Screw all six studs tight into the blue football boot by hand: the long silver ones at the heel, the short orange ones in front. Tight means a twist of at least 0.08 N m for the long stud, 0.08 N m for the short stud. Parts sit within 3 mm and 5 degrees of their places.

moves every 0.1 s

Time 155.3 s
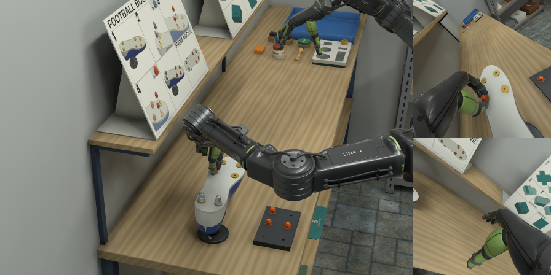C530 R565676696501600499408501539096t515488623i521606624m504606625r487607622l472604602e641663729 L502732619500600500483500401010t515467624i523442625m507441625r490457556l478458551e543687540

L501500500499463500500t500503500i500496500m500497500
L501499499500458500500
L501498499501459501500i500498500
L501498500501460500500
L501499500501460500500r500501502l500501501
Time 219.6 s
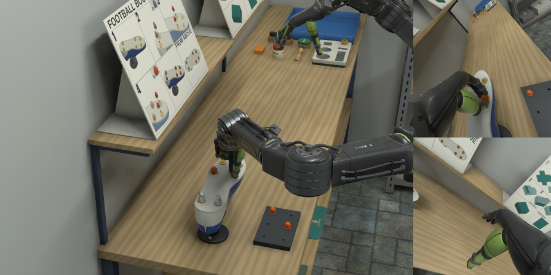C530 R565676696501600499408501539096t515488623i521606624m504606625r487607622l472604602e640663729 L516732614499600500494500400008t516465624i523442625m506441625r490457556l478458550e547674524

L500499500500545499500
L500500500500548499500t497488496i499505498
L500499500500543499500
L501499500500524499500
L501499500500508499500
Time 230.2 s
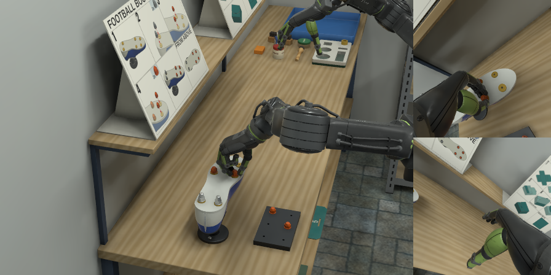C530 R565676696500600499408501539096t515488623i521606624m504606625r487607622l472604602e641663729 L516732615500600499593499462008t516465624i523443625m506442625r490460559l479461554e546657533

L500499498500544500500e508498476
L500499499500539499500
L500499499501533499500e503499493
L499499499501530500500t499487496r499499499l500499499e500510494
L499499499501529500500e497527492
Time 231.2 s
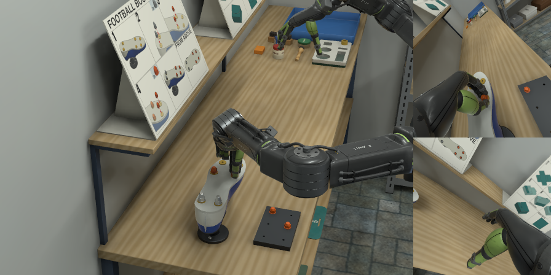C530 R565676696500600499408501539096t515488623i521606624m504606625r487607622l472604602e641663729 L516732614500600500482500402008t516465624i523442625m506441625r490457556l478458550e546676527

L500500500500548499500i500504498
L500500500500539499500
L501499501500521499500m500505498
Lt497488496i499505499m500506498
L501499500
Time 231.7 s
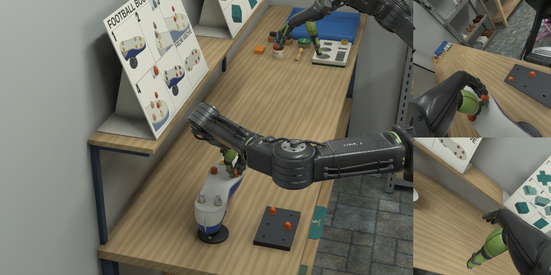C530 R565676696501600499408501539096t515488623i521606624m504606625r487607622l472604602e641663729 L515732614500600500434500425008t516465624i524442625m506441625r490457556l478458550e542680540

hold
L501499501500499500500t498493498i499503499m500503499
L501500501500496500500t500499500i500500499m500501500
L501500500500485500500t500502500i500498500m500498500e502498487
L500500500499466500500t500503500i500496500m500496500
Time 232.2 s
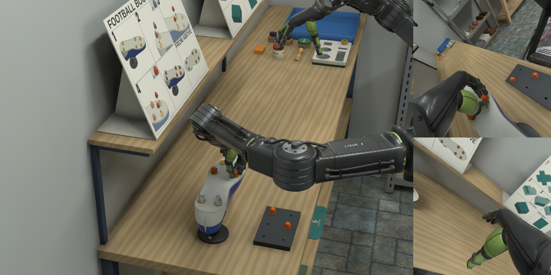C530 R565676696501600499408501539096t515488623i521606624m504606625r487607622l472604602e641663729 L515732615499600500441500419010t516466625i524442625m506440625r490457556l478458550e543680537

L501500500500454499500i500497500e509491464
Re500499500 L502499500501454500500m500499500e510483468
L501498499501458500500
L502498500501462500500t500501500
L502498501500464500500r500501502l500501501e504482493
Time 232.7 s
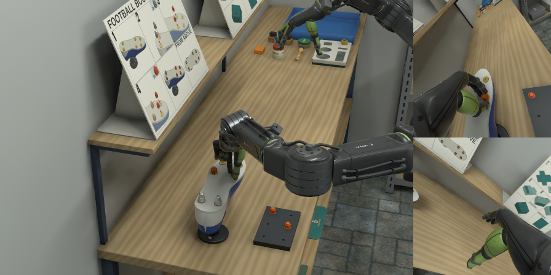C530 R565676696501600499408501539096t515488623i521606624m504606625r487607622l472604602e641663729 L515732614500600500518500402015t516468624i524439625m506438625r490457556l478458550e548672522

L502499500500466500500i500499500r500502502l500501502
L501499500500465500500m500499500r500503503l501502503e500495501
L501499500500463500500r500502506l501502505
L500498501501461500500t499501500i500499500l501501503
L500498500501456501500l500500502
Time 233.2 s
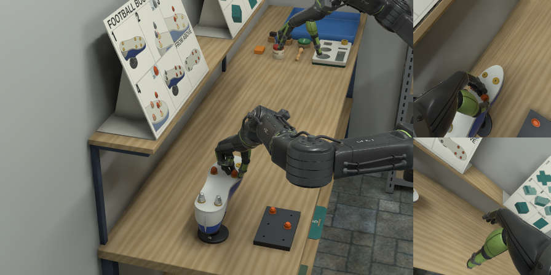C530 R565676696501600499408501539096t515488623i521606624m504606625r487607622l472604602e641663729 L516732615501600500576499435017t516469624i524438625m506437625r490460562l478461555e547668524

L501499500500450501500r500500502l500500502
L500499501500446500500r500500502e488498542
L500499501500446500500r500500502
L501499500499446500500r500500502l501500502
L502499499499445500500r500500502e495504551
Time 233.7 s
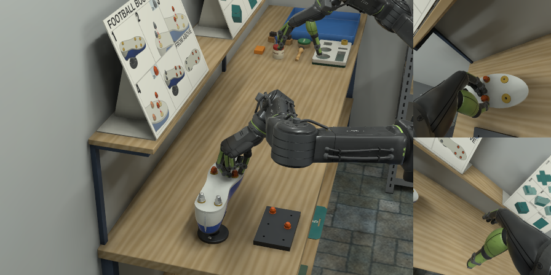C530 R565676696501600499408501539096t515488623i521606624m504606625r487607622l472604602e641663729 L515732615500600501596500526018t515470624i524437625m506437625r490460565l478461558e542669545

L502500499499445499500e499495552
L502500499499446499500l500500501e504483551
L501499499499462500500e506482535
L501498499500484500500
hold
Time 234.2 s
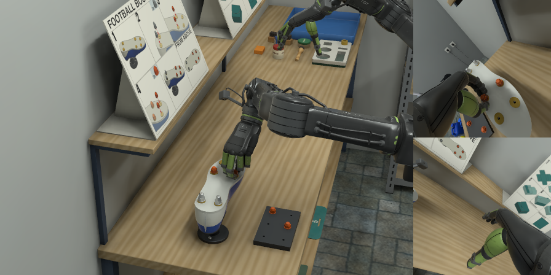C530 R565676696501600499408501539096t515488623i521606624m504606625r487607622l472604602e641663729 L516732615500600500552500585018t515470624i524437625m506437625r490460566l479461559e543664564

hold
hold
L500499499500500500500
Lt500495500i500503500m500504500
L501499500500501500500
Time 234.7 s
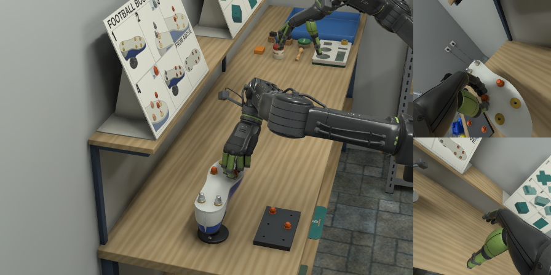C530 R565676696501600499408501539096t515488623i521606624m504606625r487607622l472604602e641663729 L515732615500600500552500586017t515469624i524437625m506437625r490460566l479461559e543664564

L501499499500502500500m500504500
L501499499500503500500t500501500i500503501m500499500
L500499499500507500500t500496499i499500500m500502499
L500499499500518500500t501490497i499502499m500504498r500500497l500500498
L501499498500530500500t501485495i499504498m500507497l501500497
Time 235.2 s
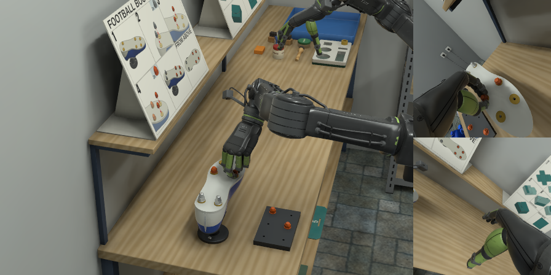C530 R565676696501600499408501539096t515488623i521606624m504606625r487607622l472604602e641663729 L515732615500600500564500577011t515466624i523441625m506439625r490460566l479461559e543663562

L501499498500541500500t501490497i500502499m500506498r500500497e500489470
L500498498500547500500t500491497r500500497l501499497
L500498498501549500500t500490497i500502500m500507498r500500497
L500498499501550500500t499488496i499503499m500507497l500500498e505497455
L500498499501550500500t499487496i499504499r500500497l500500498
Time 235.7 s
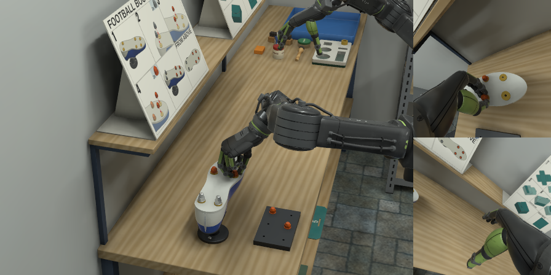C530 R565676696500600499408501539096t515488623i521606624m504606625r487607622l472604602e641663729 L516732615501600499600499501009t517465624i523441625m506440625r490460561l479460555e544659541

L500498500501549500500t498487496l500500498
L500498501501549500500r500499497l500499498e509503465
L501498502500547500500t495487495m500504498l500499498e509495475
L501498503501540500500
L501499502501533500500t494488496i499506498r500499499l500499499
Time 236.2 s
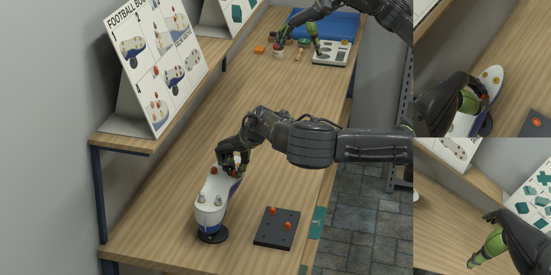C530 R565676696501600499408501539096t515488623i521606624m504606625r487607622l472604602e641663729 L516732614501600499565499424008t516465624i523441625m505442624r490459557l479459552e548660525

L500498501501531500500
L500498501501531500500t499487496i499503499r499499499e498516497
L500498501500531500500e496530498
L500498500500531500500e495535502
L500499500500535499500r500498499e493539509
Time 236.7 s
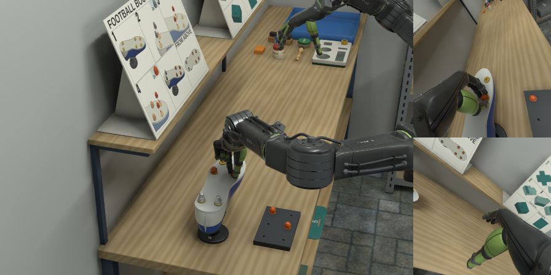C530 R565676696501600499408501539096t515488623i521606624m504606625r487607622l472604602e641663729 L516732614500600500513500401008t514465624i523442625m505442624r490458557l478458551e548671523

L500499500500542499500
L501499501500547499500
L501499501500549499500i499505498
L502499501500539499500
L502499501500520499500
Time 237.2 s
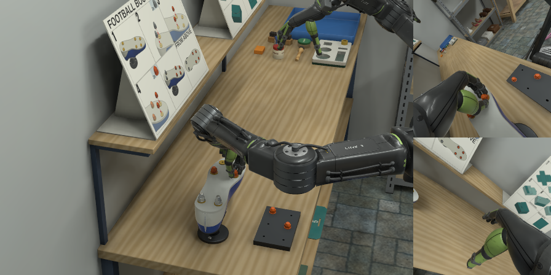C530 R565676696501600499408501539096t515488623i521606624m504606625r487607622l472604602e641663729 L515732614500600500438500422008t515464624i523441625m505442624r490457556l478458551e543681539

hold
hold
hold
L502499500499498500500t499494498i500503499m500502499
L502499500500492500500t500499500i500499500m500500501
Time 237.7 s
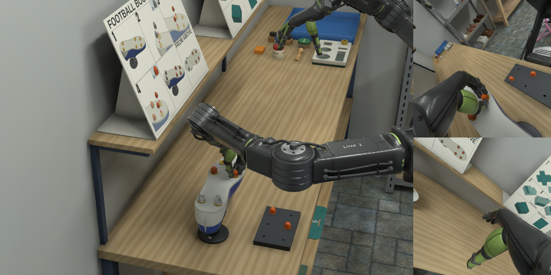C530 R565676696501600499408501539096t515488623i521606624m504606625r487607622l472604602e641663729 L515732614500600500435500424008t515464624i523441625m505442624r490457556l478458551e543681540

L502499500500474500500t500502500i500497500m500498500
L501499500500458500500t500503500i500496500m500496500
L501499500500454500500e510488465
L502499499501457500500i500499500m500498500
L502499500501460500500i500502500e508482480
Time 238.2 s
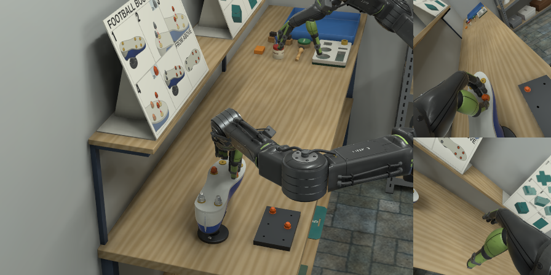C530 R565676696500600499408501539096t515488623i521606624m504606625r487607622l472604602e641663729 L515732615500600500497500400016t514468624i524437625m505438624r490457556l478458551e547677524

L502499500500463500500
L501498500500465500500
L502499500500465500500e501500497
L502500500500463500500t500501500i500499500r500501502l500501501e498515502
Re500500500 L500500500500461500500m500499501r500502503l501502503e496522508
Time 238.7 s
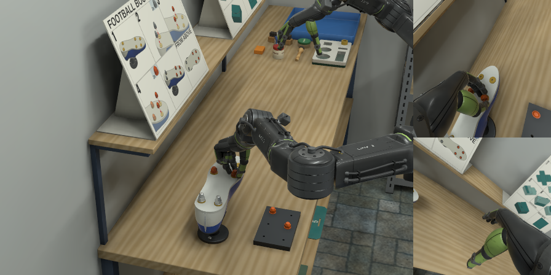C530 R565676696501600499408501539096t515488623i521606624m504606625r487607622l472604602e641663729 L516732615501600500561499421015t515468624i524439625m505438624r490457556l478458551e548675521

Re500500500 L499499500500457501500i500498501m501499501r500504505l500502505e493519517
L500498500500451501500t500501500m501499501r500502506l500500504
L501498500500461501500m501499500r500500504l500501503
L501499500500482501500i500499500r500499503l500500502
L500499499r500500502
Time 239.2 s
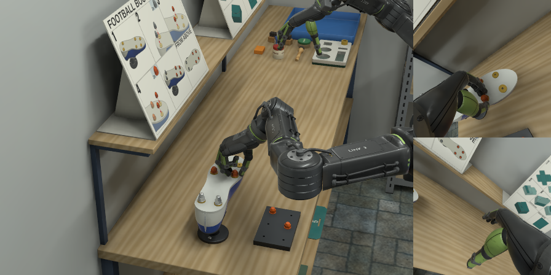C530 R565676696501600499408501539096t515488623i521606624m504606625r487607622l472604602e641663729 L516732615500600501597501475018t514470624i524437625m506437625r490459563l478461557e545680531

Lr500500502l501500502
Lt501499500i500501500m500501500r500500502l501500502
Lt501495500i500505500m500505500r500500502
L501499499500501499500l500500501
L501499499500502499500t500497500i500503500m500502500
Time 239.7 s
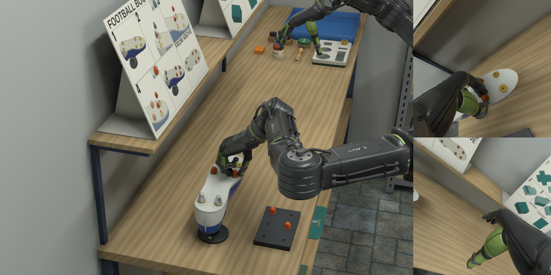C530 R565676696501600499408501539096t515488623i521606624m504606625r487607622l472604602e641663729 L516732615500600500597500475012t515467625i524440625m506440625r490460566l479461559e545680531

L501499499500503500500t500497498i500500499m500500499r500500499
L501499499500511500500t501492497i499502499m500502498r500500497l500500498
L501499499500524500500t500495498i499500499m500501499l501500497
L500499499500534500500t500495499i500501500m500502500r500500497
L500499499500540500500t499494498i500502499m500503499r500500497l501499498e508497479
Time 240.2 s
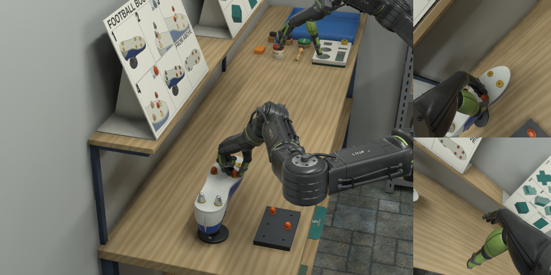C530 R565676696501600499408501539096t515488623i521606624m504606625r487607622l472604602e641663729 L516732615501600499583499445011t516466624i523440625m506440625r490460563l479461557e547680524

Re498503500 L500499499500541500500t499492498i500504499m500504499r500500497l501500498e506491485
L500499500501540500500t499491498m500505498r500500497l500500498
L500499500501538500500t499489497i499504499m499506498r500500497l500500498
L500499499500537500500t499488496i499504499l500500498
L500499500500538500500r500499497l500499498
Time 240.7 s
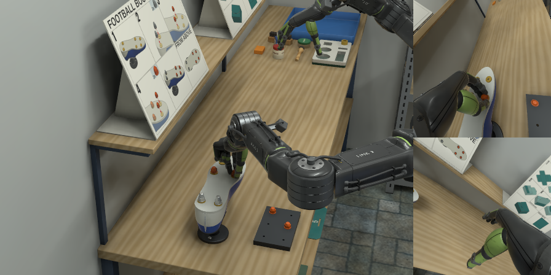C530 R565676696501600499408501539096t515488623i521606624m504606625r487607622l472604602e640663729 L516732614500600499524499403009t516465624i523441625m506440625r490460559l479460554e548679521

L500499500500541499500t499488496i499506498m500506497l500499498
L501499500500544499500
L501499500500546499500t498488496r499499499l500499499
L502499500500547499500e489503543
L504499500500535499500t496491497m501504499r499499499l500499499
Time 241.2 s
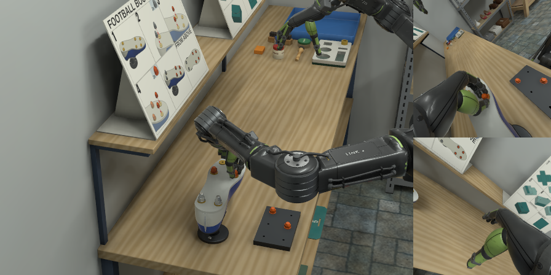C530 R565676696501600499408501539096t515488623i521606624m504606625r487607622l472604602e640663729 L514732615500600500446500416008t518464624i524440625m505443624r490459557l478459552e543684536

L505498500500517500500t496490497i498507498r500499499
L505498499t495489496i498508498r500498499
Lt498489496i498509497m501500499
Lt501491497
L505499498t501496499i499504499r500501500
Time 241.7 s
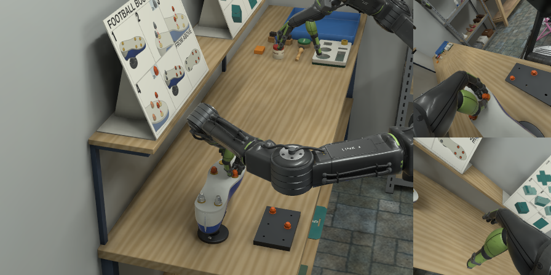C530 R565676696501600499408501539096t515488623i521606624m504606625r487607622l472604602e641663729 L514732615500600501434500425005t513463623i524440625m505445624r490457556l478458551e543684540

L505499499499499499500t501501500i500499500m500500501
L503499499499494499500t502502500i500496500m499499500
L503499499499489500500t502503500i500495500m499497500
L502500498499477500500i500497500
L502500498500462500500m500498500e508496466
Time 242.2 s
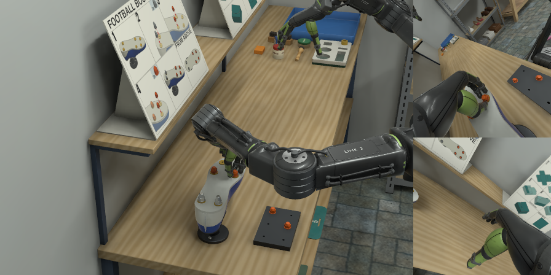C530 R565676696501600499408501539096t515488623i521606624m504606625r487607622l472604602e641663729 L515732615500600500449500414014t512468624i524436625m505441624r490458556l478458551e544684535

L501499499500455501500t502499500
L501498499500455501500t502499500
L501499500501458500500t501500500m500498500r500500501l500500501
L501499500501460500500t501501500m501497500r500502503l500502504
L502499500501462500500t501502501m501497501r500501506l500501503
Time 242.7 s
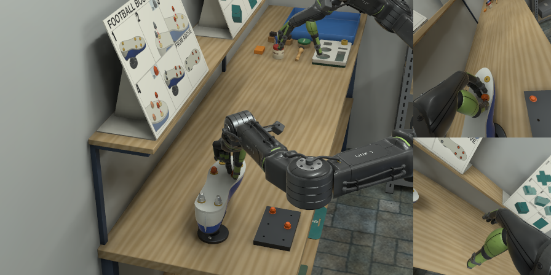C530 R565676696501600499408501539096t515488623i521606624m504606625r487607622l472604602e640663729 L515732615501600499527499404015t514468624i524436625m505439624r490458557l478459552e548679521

L502498500501462501500r500501505
L501498500500462501500l501500502
L501499500500460500500m500499500r500500502
L501500500500456500500r500500502l500500502
L500499500500453500500r500500502l500500502
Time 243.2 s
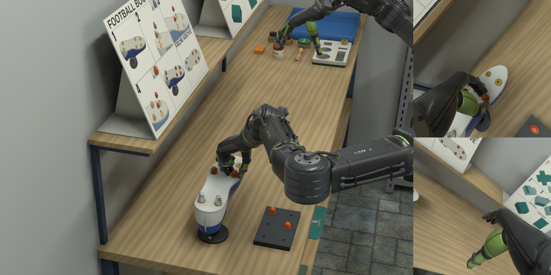C530 R565676696501600499408501539096t515488623i521606624m504606625r487607622l472604602e640663729 L516732615501600500585500448018t515469625i524436625m506437625r490459563l478459556e547678525

L500499500500451500500r500500502e488499539
L501499500500455500500t500501500r500500502l500500502
L501498500499468501500
L501499499499481500500r500500501
L501500499499491499500l501501501
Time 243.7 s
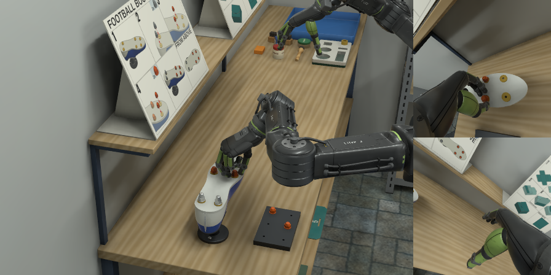C530 R565676696501600499408501539096t515488623i521606624m504606625r487607622l472604602e640663729 L515732615500600500599500513019t515470625i524436625m506437625r490459565l478459558e542679540

hold
L501499499500500500500
Ll500501501
Lt500494500i500504501m500504501
L501499499
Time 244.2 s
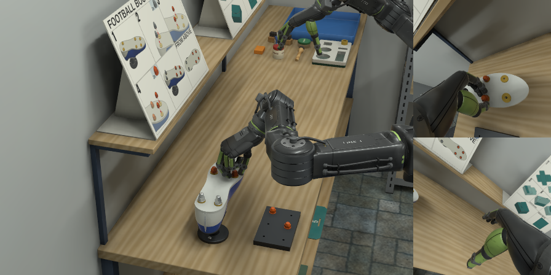C530 R565676696501600499408501539096t515488623i521606624m504606625r487607622l472604602e640663729 L515732615500600500599500516015t515468625i524438626m506438626r490459566l478461560e542679541

Li500505500m500505500
Lt500500499i499507499m500506499
Li500507499m500506499
Li500504500m500501500
Lt501489498i499502499m500502498l501500499
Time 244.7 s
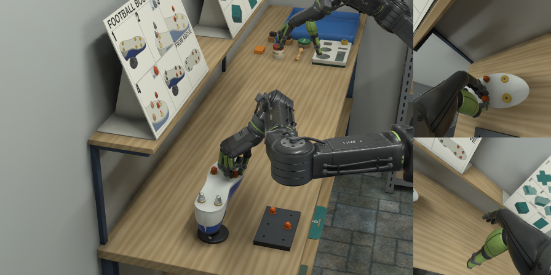C530 R565676696501600499408501539096t515488623i521606624m504606625r487607622l472604602e640663729 L515732615500600500599500516011t515469624i525444626m506442626r490459566l478461560e542679541

Lt502480495i498504498m500505497r500500497l501499498
Lt502477493i498506497m500508496l501500497
Lt501482494m500508496r500500497l501500497
L500499499500502500500r500500497l501500498
L500499499500508500500m499509496r500500497l501500498
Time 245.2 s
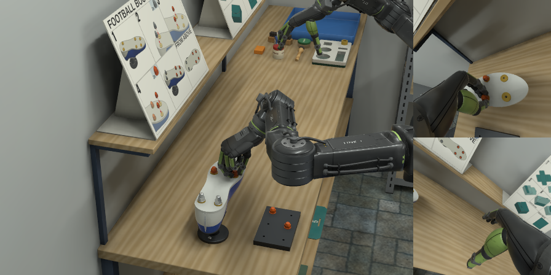C530 R565676696501600499408501539096t515488623i521606624m504606625r487607622l472604602e640663729 L516732615500600500599500513008t516465625i524443625m506441625r490460562l479461556e542679541

L500499499500515500500l500500498
L500499499500523500500t501481493i498508497m499510496r500500497l500500498
L500499499500528500500t501479492i498509496m500510495l500500498
L500499500501529500500t501477491i498510496m500510495r500499497l500499498e506496476
L500499500501530500500l500499498
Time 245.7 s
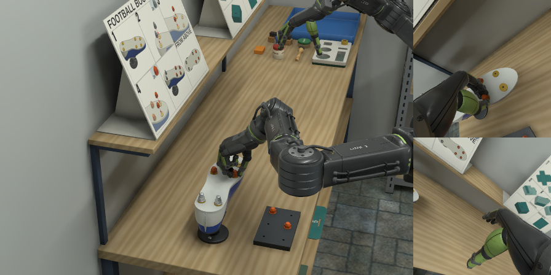C530 R565676696501600499408501539096t515488623i521606624m504606625r487607622l472604602e640664729 L516732614500600500594500467006t517465624i525443625m505444625r490459558l479460553e545678530

L501499501501531500500t499478491i497511496
L501498501500529500500t498478491i497512495m501508496r499499499l500499499
L501498502500525500500
L501498503501521500500t495479492i497514495m501506497l500499499
L503498503501519500500t493479491m501504497r500499499
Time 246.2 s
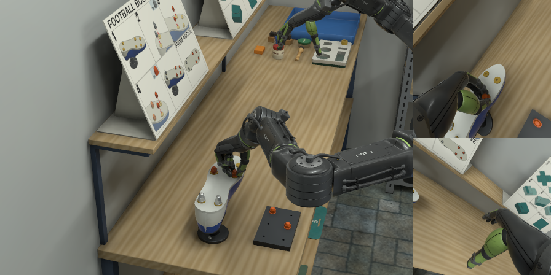C530 R565676695501600499408501539096t515488623i521606624m504606625r487607622l472604602e640664729 L515732614500600500570500428005t521464624i525441626m505447624r490458557l478459551e548678522

L504499503500519500500
L504499503500519499500t491479491i496515494m501502498r500499499e501496497
L504499503501520499500
L505499504501520499500t490480492i497514495
L505498504500519500500
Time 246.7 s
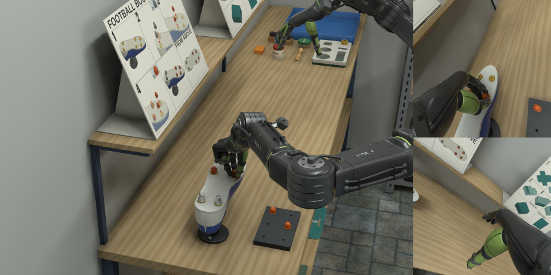C530 R565676696501600499408501539096t515488623i521606624m504606625r487607622l472604602e640663729 L515732614500600500541500409005t521464624i525440626m505448623r490457556l478459551e549678520

L506498504500519500500t489479491m501501499
L507499504500520499500t495479492i496518494m500501500
L507499503500520499500t500480492i496518493
L508499503500518499500
L508499502500511499500
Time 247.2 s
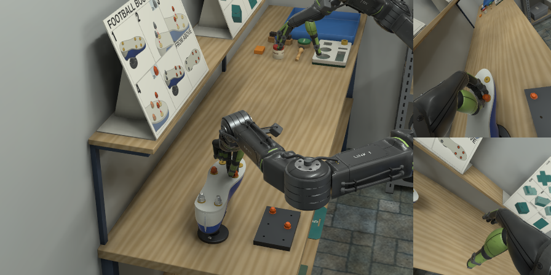C530 R565676696501600499408501539096t515488623i521606624m504606625r487607622l472604602e641663729 L515732615499600501510501401000t507460622i525442626m506448623r490457556l478459551e548680522

Lt510481493i497514495m500506497
L506499500
L505499500
hold
hold
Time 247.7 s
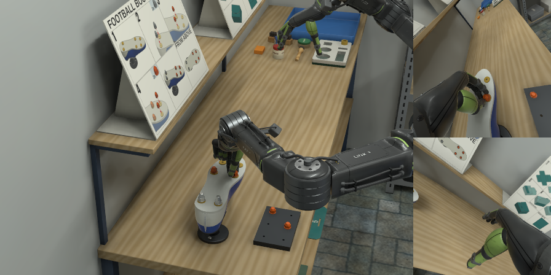C530 R565676696501600499408501539096t515488623i521606624m504606625r487607622l472604602e641663729 L514732615499600501509501400000t508459622i525441626m506448623r490457556l478459551e548680522

L506497500t509481493m499506497
L506493500499500499500t508485495i496512496m500503498r500500501l500500501
L507484499499495499500t507498499i498503498m500495501r500501504l501501503
L509477499500490499500t506511501i500494499m501487502r500502509l501502507
L512481495500486499500t504516502i500489500m500487502r500501506l500502505e503487491
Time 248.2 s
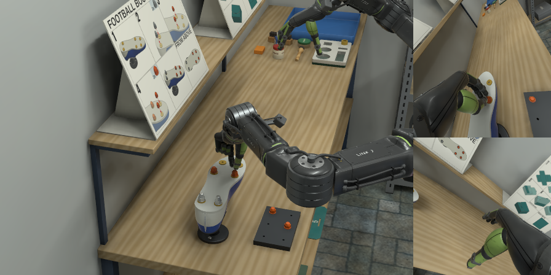C530 R566676696500600499408501539096t515488623i521606624m504606625r487607622l472604602e641663729 L517725614500600500519500402006t515462623i524441625m506440625r490459562l479460555e548678521

L513489492500483500500l500501503e506487488
L513498491500482500500t500507501r500500502l500500502
L514506491500482499500
L513507493500482500500r500500502
L513508493500482500500r500500502l500500501
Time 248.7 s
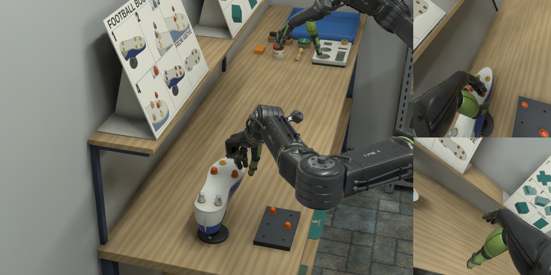C530 R565676696501600499408501539096t515488623i521606624m504606625r487607622l472604602e640663729 L524727610500600500551500414024t515473624i524434625m506434626r490459565l478461558e552674514

L513508493500481500500
L512508493500481500500r500501501l501500501
L511508494500482500500
L511508494500482500500
L511508494500482500500
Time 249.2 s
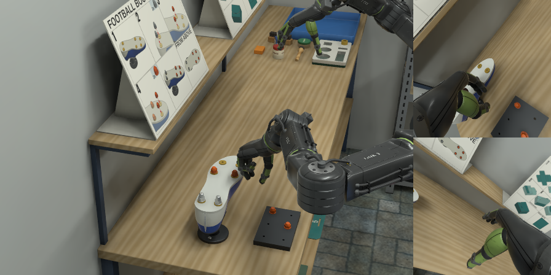C530 R565676696501600499408501539096t515488623i521606624m504606625r487607622l472604602e640663729 L530732606500600500577500437024t515473624i524434625m506434626r490460566l479461559e552677513

L511508494500482500500
L511508494500482500500e495501510
L511508494500482500500e495502510
L511508494500482500500e494504513
L511508494500482500500e494506513
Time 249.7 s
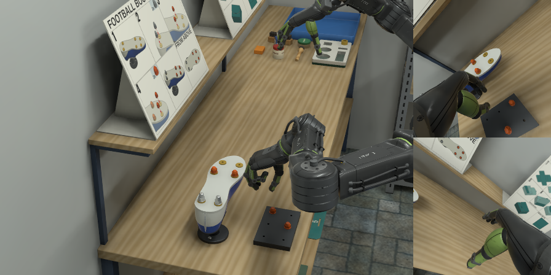C530 R565677696501600499408501539096t515488623i521606624m504606625r487607622l472604602e640664729 L535737603500600500594500467024t515473624i524434625m506434626r490460566l479461559e550679517

L511509493499482500500
L511508493500482500500
L513511493500482500500
L513510493500482500500
L514511492499482500500
